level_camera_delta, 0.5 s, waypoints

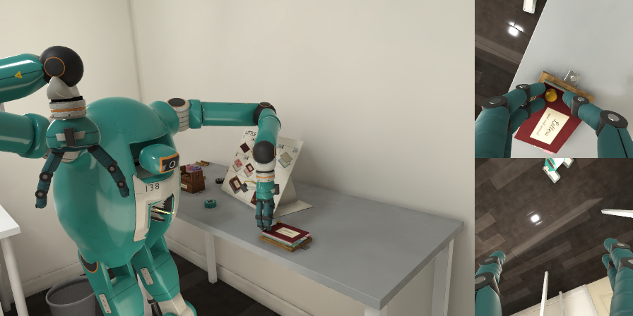R -305 214 656, 1 100 0, 96 -1 28, 126, tips 0 -75 146, 12 74 147, -12 74 147. L 67 488 1085, 0 100 0, 38 0 93, 22, tips 0 20 146, 12 -19 146, -12 -19 147. Base. Camera 539, -1 24 97, 100 6 0

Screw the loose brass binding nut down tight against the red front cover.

R500500500i500500500m500500500 L501501499500500500485t500491500i500508500m500508500 B500500500
